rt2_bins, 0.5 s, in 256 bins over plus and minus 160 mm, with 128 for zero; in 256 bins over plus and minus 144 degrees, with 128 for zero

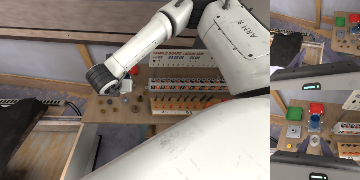R 454 -119 122, 49 -32 -81, -55 -84 0, 47. L 450 310 325, 49 -9 -87, -17 -99 1, 85. Base. Head -26 50. Camera 139 -34 490, 57 -29 -77, -45 -90 0

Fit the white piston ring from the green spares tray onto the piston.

0 128 128 77 128 128 128 181 128 128 128 128 128 128 87 128 128 128 128 128
